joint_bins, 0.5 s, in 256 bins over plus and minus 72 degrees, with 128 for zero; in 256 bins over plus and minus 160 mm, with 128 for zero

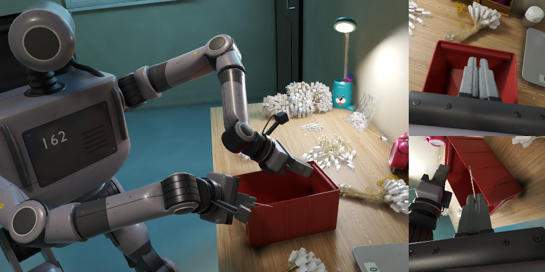R joints 72 -9 -52 46 -92 64 30, 551 170 175, 2 83 -56, 17 -56 -81, 1. L joints 116 38 -134 97 56 -82 -60, 561 386 150, 46 66 -60, 82 -57 1, 5. Torso joints 233. Camera 1009 -353 685, -66 61 -44, 71 70 -10

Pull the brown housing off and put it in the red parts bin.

128 128 128 128 128 128 128 0 128 128 128 128 129 128 128 0 128
